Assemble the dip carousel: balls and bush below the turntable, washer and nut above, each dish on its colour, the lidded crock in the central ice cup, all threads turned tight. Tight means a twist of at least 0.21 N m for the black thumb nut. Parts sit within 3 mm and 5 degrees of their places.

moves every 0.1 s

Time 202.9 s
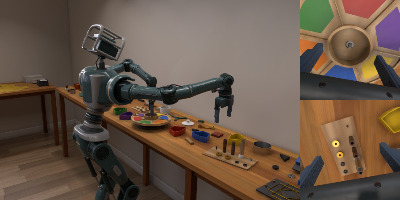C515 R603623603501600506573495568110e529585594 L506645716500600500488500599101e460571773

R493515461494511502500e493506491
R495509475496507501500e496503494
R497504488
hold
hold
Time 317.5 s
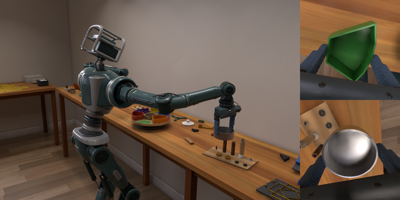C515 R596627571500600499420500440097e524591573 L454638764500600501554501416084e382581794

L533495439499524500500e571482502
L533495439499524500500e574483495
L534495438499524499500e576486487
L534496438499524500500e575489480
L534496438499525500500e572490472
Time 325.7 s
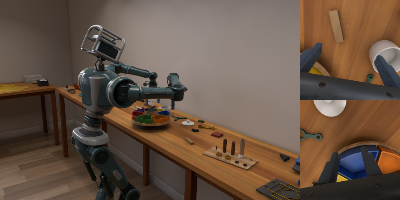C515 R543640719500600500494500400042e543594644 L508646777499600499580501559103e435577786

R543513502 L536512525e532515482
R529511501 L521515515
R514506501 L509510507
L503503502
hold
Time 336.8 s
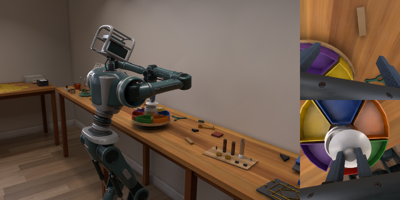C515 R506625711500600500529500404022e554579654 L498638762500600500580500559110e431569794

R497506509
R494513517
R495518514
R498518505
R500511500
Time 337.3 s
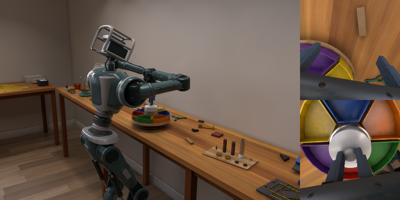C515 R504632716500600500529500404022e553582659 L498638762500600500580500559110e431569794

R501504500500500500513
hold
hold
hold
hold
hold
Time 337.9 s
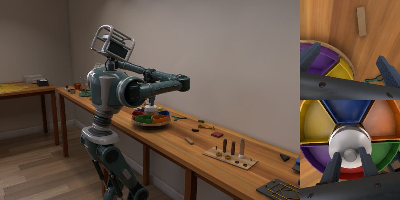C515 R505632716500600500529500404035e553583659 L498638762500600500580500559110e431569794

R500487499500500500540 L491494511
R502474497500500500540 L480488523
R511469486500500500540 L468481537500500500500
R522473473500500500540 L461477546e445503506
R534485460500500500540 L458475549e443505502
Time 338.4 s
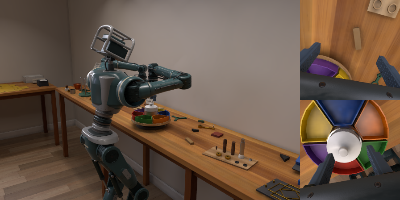C515 R510621710500600500529500404068e555578651 L486631777500600500580500559110e413570797

R540496452500500500540 L458476547e447508499
R540503450500500500533 L466480539
R538504453 L475485529
R530504463 L487492515
R521503475 L496498505
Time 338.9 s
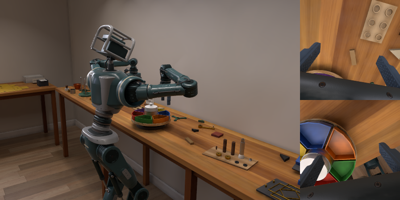C515 R530621687500600501529501404110e558582619 L470621794500600500581500559110e394574795

R511501487
hold
hold
R500500501
hold
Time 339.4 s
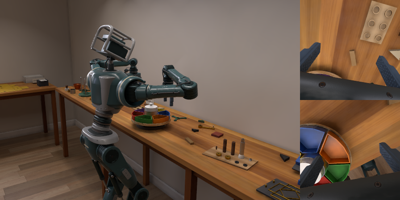C515 R533622684500600500529500404110e557583615 L470621794500600500581500559110e395574795

hold
hold
R500500500
hold
hold
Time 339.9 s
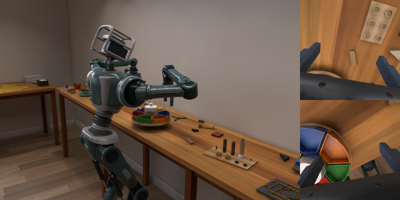C515 R533622684500600500529500404110e558583615 L470621794500600500581500559110e395574795

hold
hold
hold
hold
hold
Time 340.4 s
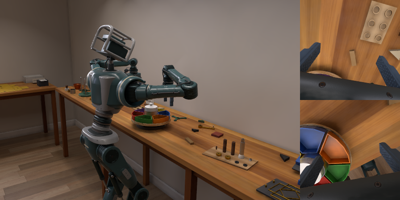C515 R533622684500600500529500404110e558583615 L470621794500600500581500559110e395574795

done
